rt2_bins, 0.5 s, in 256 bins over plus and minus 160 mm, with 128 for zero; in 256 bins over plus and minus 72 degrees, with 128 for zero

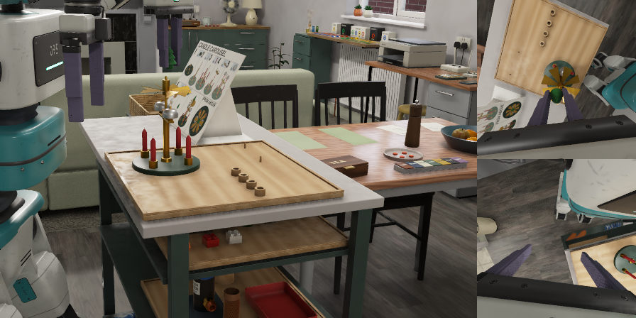R 259 -160 1123, 0 0 -100, 0 100 0, 128. L 343 291 1147, 0 0 -100, -59 -81 -1, 31. Camera 568 -1217 1357, -3 96 -29, 100 4 3

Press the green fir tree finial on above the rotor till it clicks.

0 128 128 128 128 128 128 0 122 120 125 128 128 128 213
